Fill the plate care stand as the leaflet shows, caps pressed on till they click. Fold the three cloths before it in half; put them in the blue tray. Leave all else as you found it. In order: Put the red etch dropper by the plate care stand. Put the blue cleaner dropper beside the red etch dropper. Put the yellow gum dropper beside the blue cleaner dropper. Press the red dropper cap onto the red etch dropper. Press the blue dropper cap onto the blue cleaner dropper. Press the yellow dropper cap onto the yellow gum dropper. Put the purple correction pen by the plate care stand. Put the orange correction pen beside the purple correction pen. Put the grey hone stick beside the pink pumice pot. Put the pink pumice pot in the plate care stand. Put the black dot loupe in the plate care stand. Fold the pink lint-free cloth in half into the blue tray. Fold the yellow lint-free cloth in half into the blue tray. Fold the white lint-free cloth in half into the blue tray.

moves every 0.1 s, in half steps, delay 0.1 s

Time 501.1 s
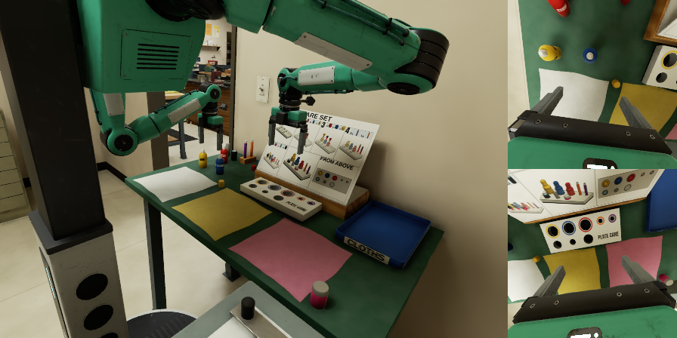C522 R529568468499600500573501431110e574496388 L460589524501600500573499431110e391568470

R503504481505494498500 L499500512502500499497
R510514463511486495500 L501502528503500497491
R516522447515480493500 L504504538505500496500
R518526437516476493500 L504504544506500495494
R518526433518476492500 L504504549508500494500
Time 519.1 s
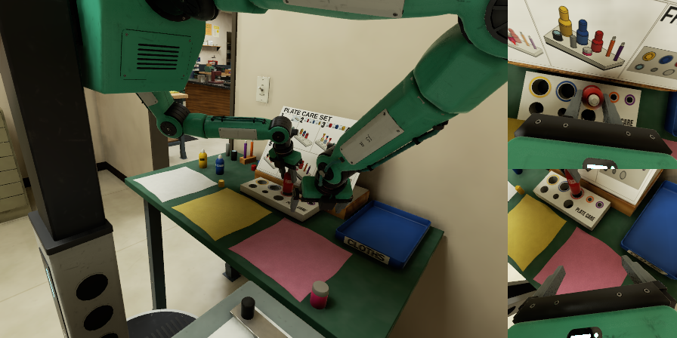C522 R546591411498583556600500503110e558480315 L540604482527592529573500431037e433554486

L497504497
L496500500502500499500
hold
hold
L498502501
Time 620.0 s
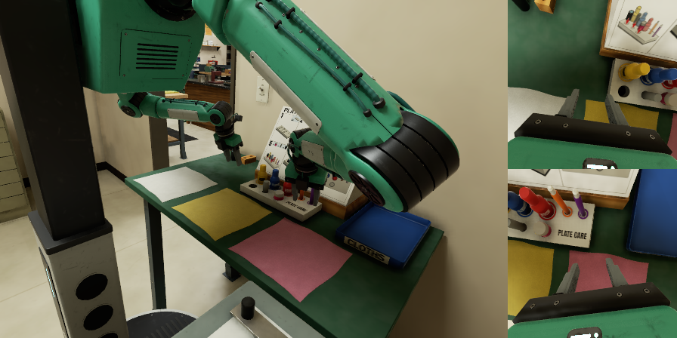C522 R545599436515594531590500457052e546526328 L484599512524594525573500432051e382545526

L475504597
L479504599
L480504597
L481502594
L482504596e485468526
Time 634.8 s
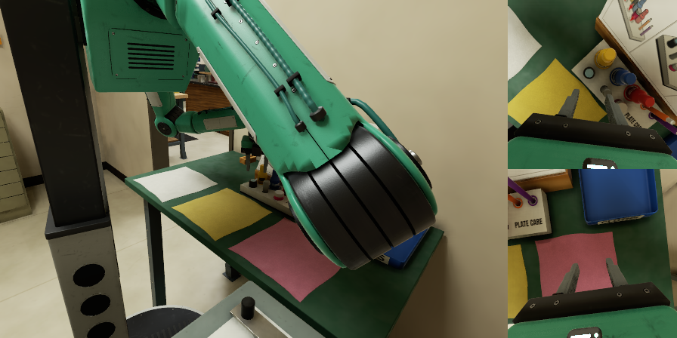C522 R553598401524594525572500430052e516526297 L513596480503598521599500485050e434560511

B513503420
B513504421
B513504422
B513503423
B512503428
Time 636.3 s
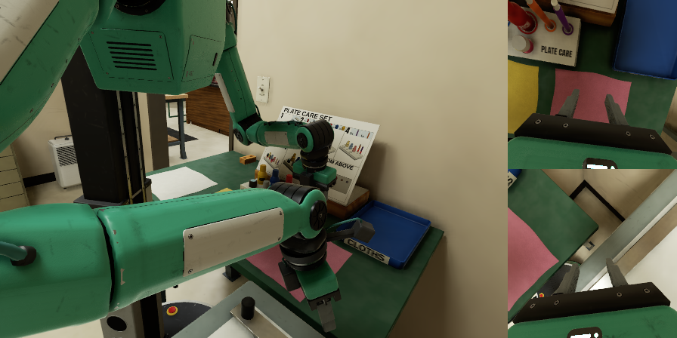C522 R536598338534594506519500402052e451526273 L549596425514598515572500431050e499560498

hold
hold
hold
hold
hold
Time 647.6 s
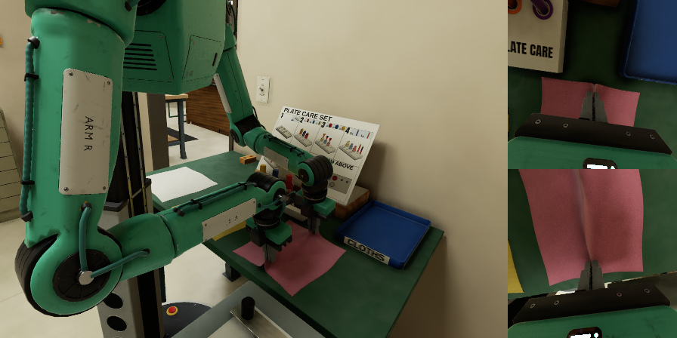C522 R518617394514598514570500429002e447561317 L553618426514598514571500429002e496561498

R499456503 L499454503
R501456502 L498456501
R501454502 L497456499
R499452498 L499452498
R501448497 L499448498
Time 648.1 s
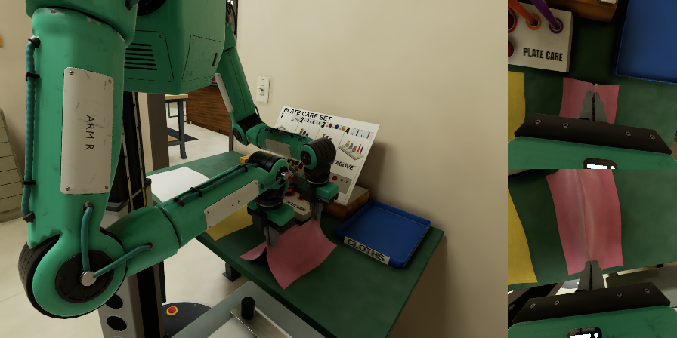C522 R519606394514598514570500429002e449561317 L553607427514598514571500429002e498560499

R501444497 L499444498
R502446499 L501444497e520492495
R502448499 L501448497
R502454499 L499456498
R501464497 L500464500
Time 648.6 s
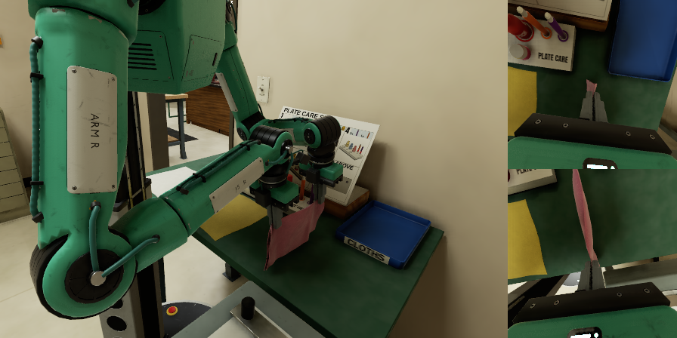C522 R520592393515598514570500429002e452560316 L553593426514598514571500429002e502559498

R499472498 L500470500
R499484498
R498494501 L498494501
L498498501
hold
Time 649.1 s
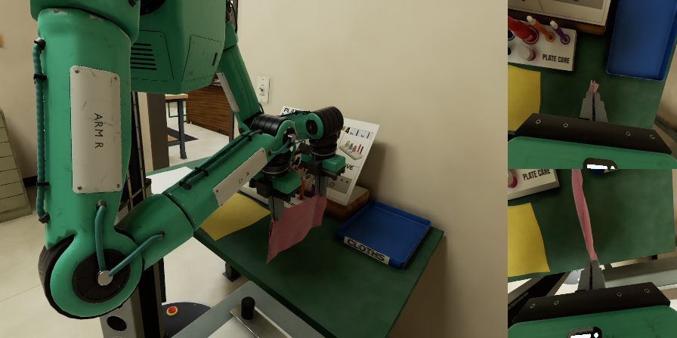C522 R520587392514598514570500429002e454560316 L554588426514598515571500429002e504558497

hold
hold
hold
hold
hold
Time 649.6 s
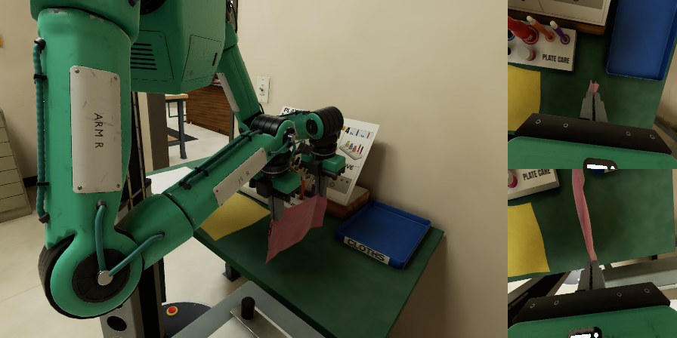C522 R520587392514598514570500429002e454560316 L554588426514598515571500429002e504558497

hold
hold
hold
hold
hold
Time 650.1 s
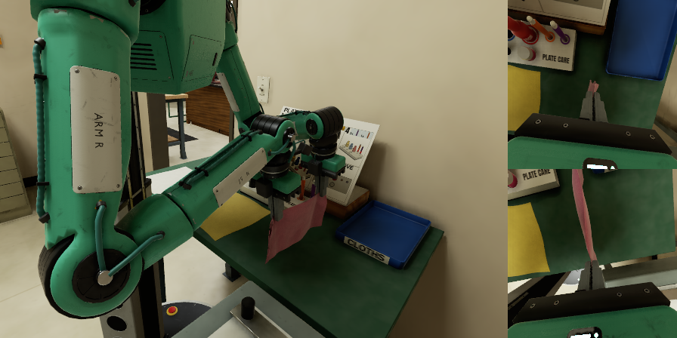C522 R520587392514598514570500429002e454560316 L554588426514598515571500429002e504558497

hold
hold
hold
hold
R522496501502498499500 L520498500501500497500
R547496501501498497500 L545496502
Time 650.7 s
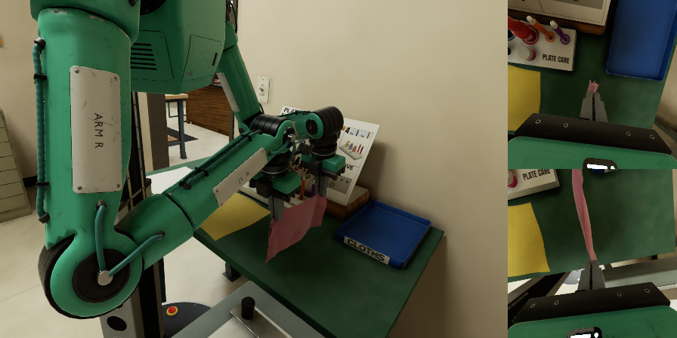C522 R521587392515598515571500429002e456560317 L555588426515598515571500429002e504558496

R564496502 L564496502502498499500
R576496503501500497500 L573494502501498497500e544480487
R578494502504498498500 L576494503e547476488
R576492503503498497500 L577494505501498497500e544476485
R576492503503500497500 L576494503503498497500e544476480
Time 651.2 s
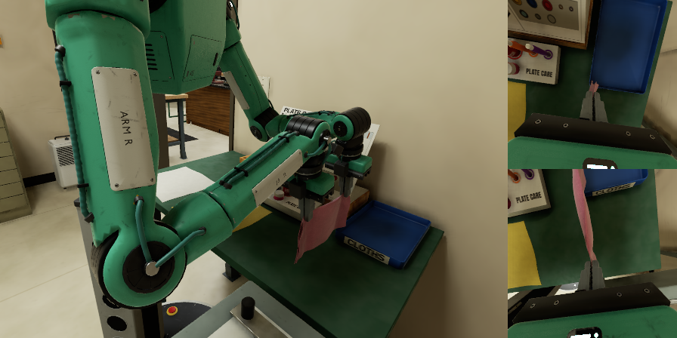C522 R540586393515597516572500430002e467560320 L573588426516597517572500430002e513554494

R576494503503500497500 L574494504
R579496506503498497500 L576494508501498497500
R579498511 L577496511501498497500
R576498514503500497500 L575498515503500497500
R575498517503500497500 L574498519502500495500
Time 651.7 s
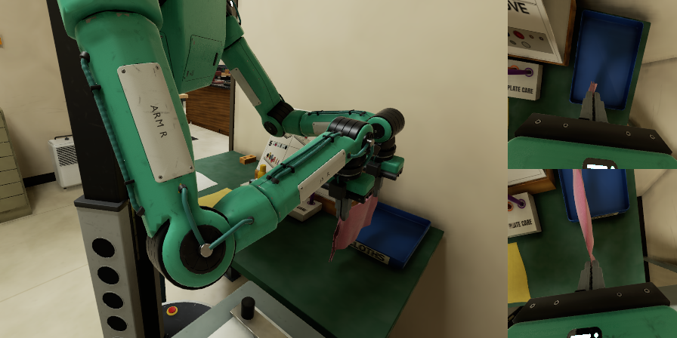C522 R562586395517597518572500431002e482558326 L595587428517597519573501431002e524548488

R573500520503498497500 L573498522502500495500
R572500525503498497500 L572500525503500497500e539468489
R572502525503500497500 L571500527503498497500e539466489
R573502526504500494500 L572502529502498495500e537464485
R573502526 L571502527
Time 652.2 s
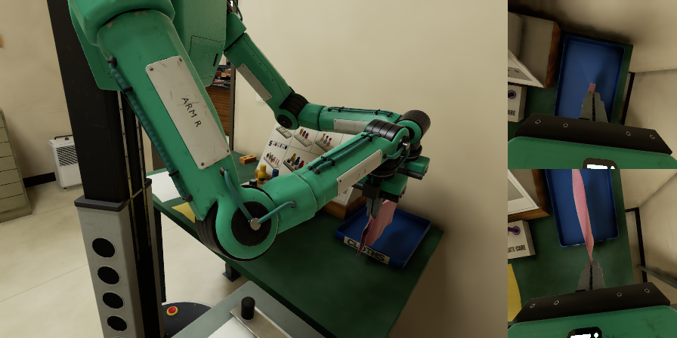C522 R585587402520596522573500432002e499552336 L618588436520595522573500432002e536538485

R573502526503500497500 L571500527503500497500
R571502525503500497500 L569500526503500497500
R568502524503500497500 L566502525503500497500
R557500520503500497500 L558500522503500497500
R545500517503500497500 L548498518
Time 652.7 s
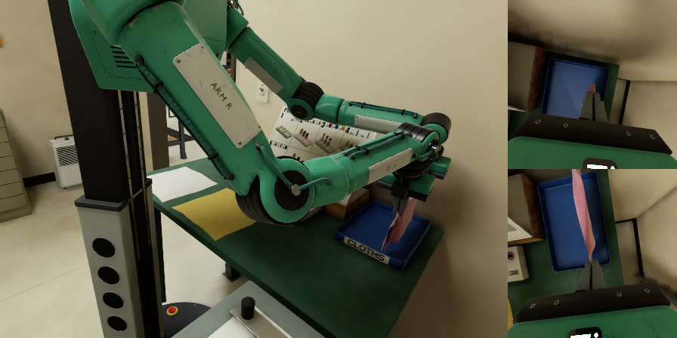C522 R603588409521595524573500432002e510546346 L636589442522595524573501432002e543529479

R534500511 L534498511501500497500
R526498508501500497500 L522498510
L511498504
R501496502 L501498502
hold
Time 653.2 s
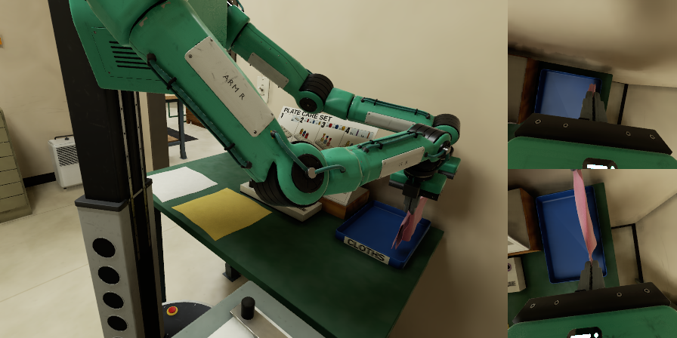C522 R610588411523594525573500432002e516541351 L643590445523594525573501432002e548522473

hold
L496496500499498498500
hold
hold
hold
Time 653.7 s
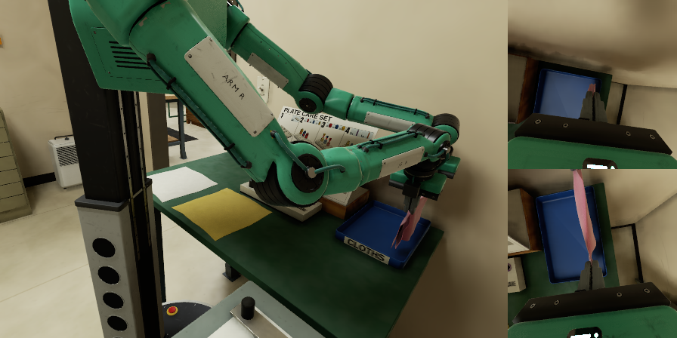C522 R610588411523594525573500432002e516541351 L643589445523594525574500433002e548523474

hold
R497498497
L495496498
hold
hold
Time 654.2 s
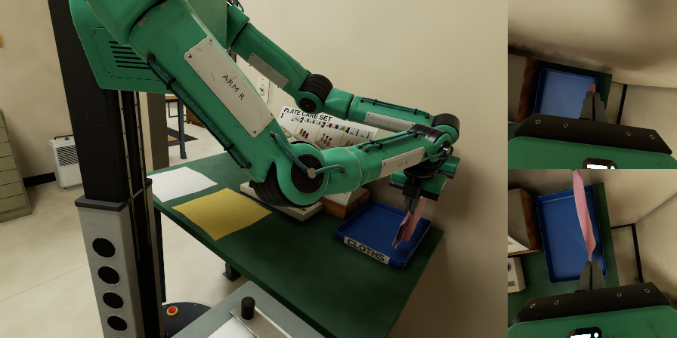C522 R610588411523594525573500432002e516541351 L643589445523594525574500433002e548523474

hold
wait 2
R500504496 L497504499
R502510495 L500510496
R503516492 L503516492
R504520494 L502518495
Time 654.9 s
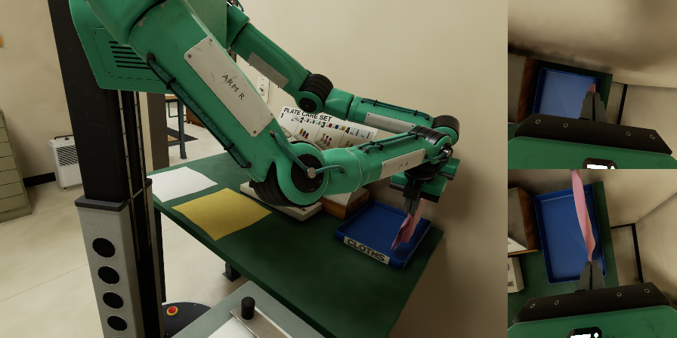C522 R611590411523594525573500432002e516541351 L643591445523594525574500433002e548522472

R497522499 L496520500
R491522504 L489522505
R486524508 L484522509
R483522512 L482520514
R481522515 L481522515
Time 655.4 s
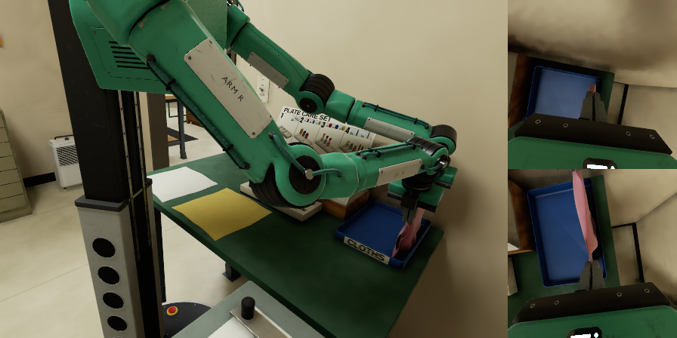C522 R610596411523594525573500432002e515542352 L643597445523594525574500433002e547523470

R481524515 L479524516
R480524518 L479522516
R478524519 L478524519
R475524518 L476524520
R477524517 L475524518
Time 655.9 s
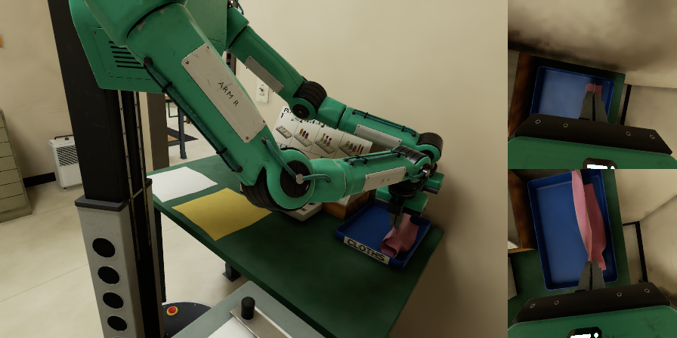C522 R606603415523594525573500432002e512545355 L638604449523594525574500433002e544529475

R478526519 L478524519
R477526517 L476524520
R477524517 L475522518
R478520519 L478520519
R476520520 L478518519e494508516
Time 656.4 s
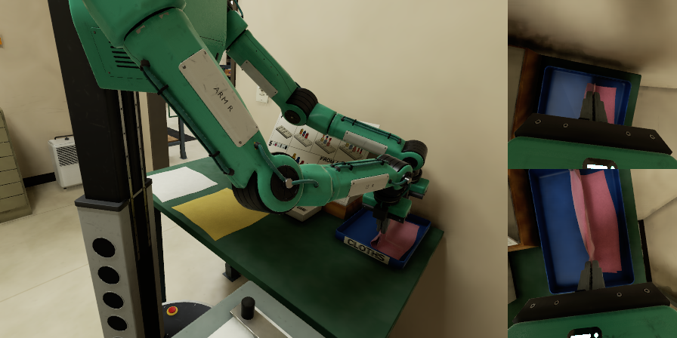C522 R599611421523594525573500432002e507549358 L632612455523594525574500433002e538536482

R477518517 L477518517e493508518
R477518517 L478518519
R477518517 L477520517
R479518516 L477516517
R482514514 L481514515
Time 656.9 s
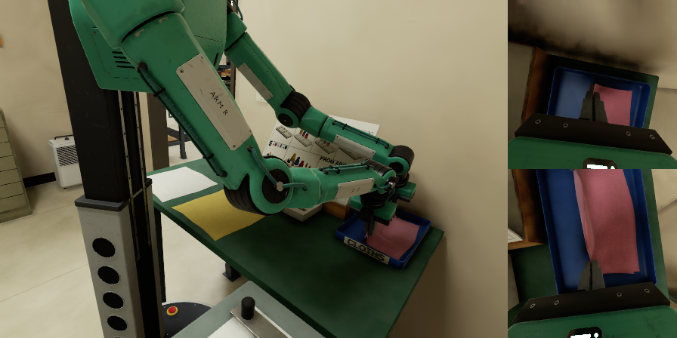C522 R594617426523594525573500432002e505551360 L627618460523594525574500433002e534539488

R483512512 L483512512
R486508508 L488508508
R493504503 L493502503
L496500502
hold
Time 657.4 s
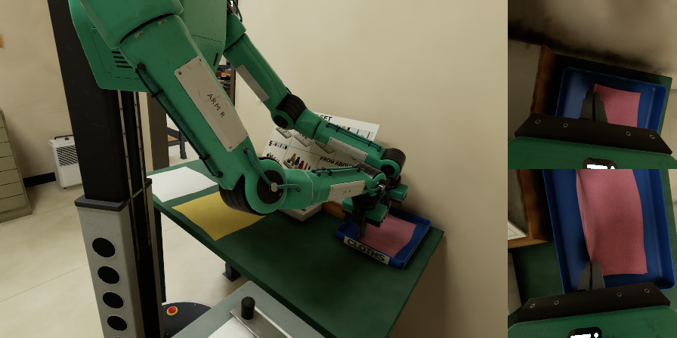C522 R591620429523594525573500432002e503552362 L624621463523594525574499433002e532541491

hold
R497498499
hold
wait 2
R497498499500500500510 L497498499502500499510
R497496499500500500524 L497496499502500499524
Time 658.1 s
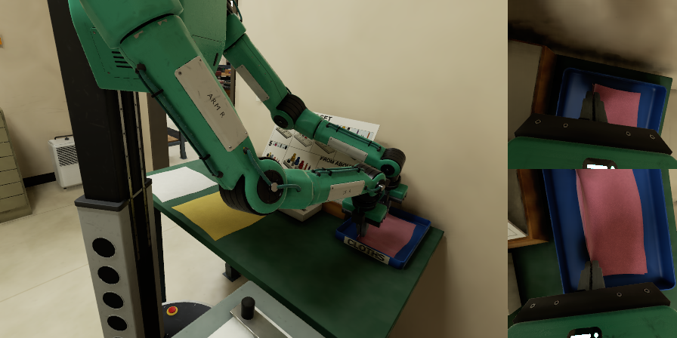C522 R591620429523594525573500432012e503552362 L624621463523594525574500433006e532541491

hold
R499494498500500500514 L497494499500500500514
hold
R497494499500500500510 L497494499500500500510
hold
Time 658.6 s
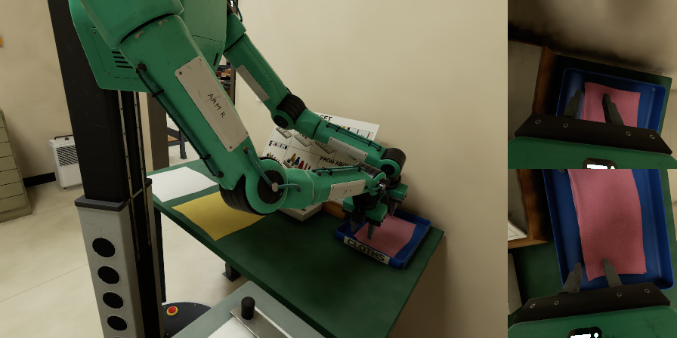C522 R591619429523594525573500432049e503552362 L624620463523594525574500433049e532541491

R497496497
L497496499
hold
hold
hold
R500478496 L498476495
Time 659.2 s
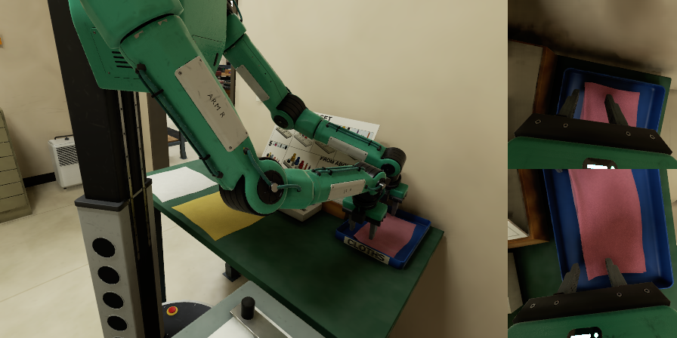C522 R591619429523594525573500432050e503552361 L624620463523594525574500433050e532541491

R500456491 L498454490
R499438483 L497438484
R494432476 L494432476500502500500
R477434469500508500500 L483432462501508502500
R459442462499516503500 L467440447499516503500
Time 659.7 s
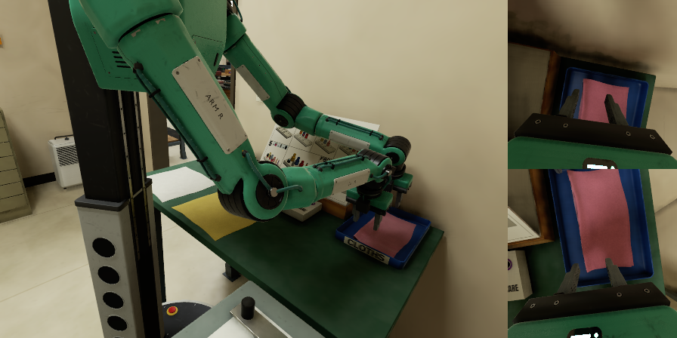C522 R590605425523594525573500431050e501553354 L623606459523594525573500432050e532540495

R444452457497522503500 L452452436499522503500e496504506
R431460454497524503500 L445460431499524503500
R424472457498524505500 L438470431498526505500
R417478461498526505500 L432478432498526505500
R409488477498528505500 L425486439498526505500
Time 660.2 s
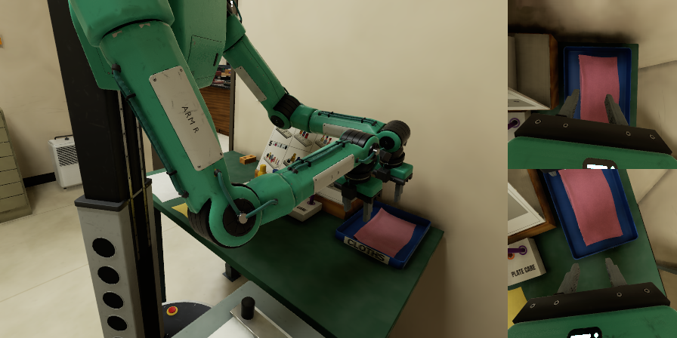C522 R573594413525595518557501418050e486560345 L609595441525595518556501417050e528544496

R400498492498528505500 L419494446498528505500
R395502501498528505500 L415500453498528505500e478514510
R392504504498528505500e425520503 L413502453498528505500
R392504504495528504500 L413504453498528505500
R393506502495528504500 L415504453498526505500
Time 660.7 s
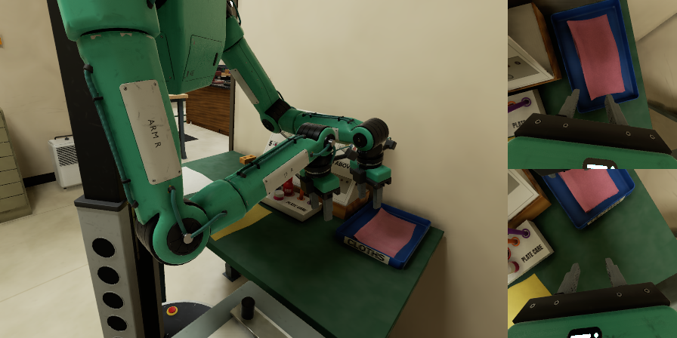C522 R546593411524596510533501405050e464567345 L587595427525596510532501405050e521548499

R394506504498526505500 L416504454498526505500
R396504503498526505500 L414504455500526504500
R401504503498526505500 L418504458500526504500
R409504503497524503500 L427502460497524503500e489508496
R429502503499518503500 L442502469497518503500e494504496
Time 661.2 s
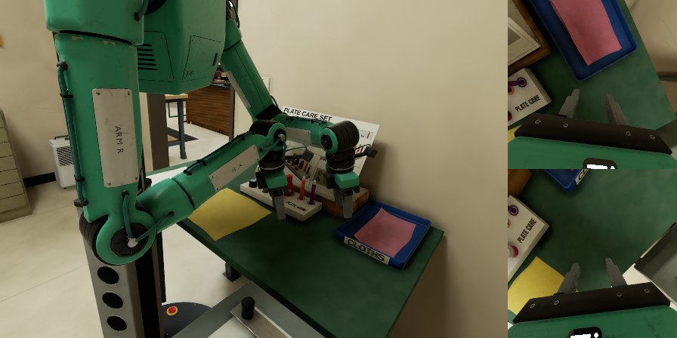C522 R518595412522598502508500400050e441568348 L564596414522597503508501400050e515552498

R448502501499512503500 L457500478499514503500
R470500500499506503500 L476500486
hold
hold
hold
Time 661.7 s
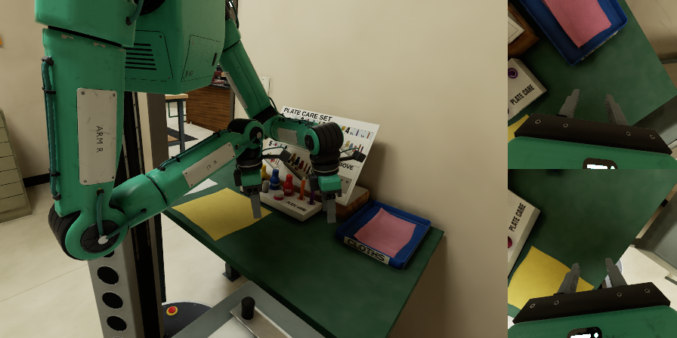C522 R509595412520598500500500400050e435567348 L557596410521598500500500400050e514553497

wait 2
R498500501
hold
R498500501
hold
L498500501
hold
B499500502
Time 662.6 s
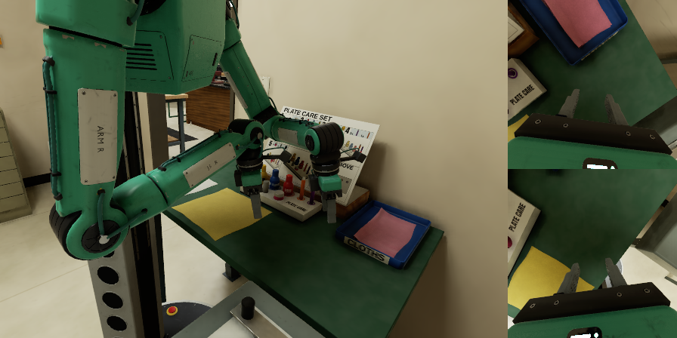C522 R509595412520598500500500400050e435567348 L557596410521598500500500400050e514553497

B497499510
B494497520
B491495531
B488494541
B486493550
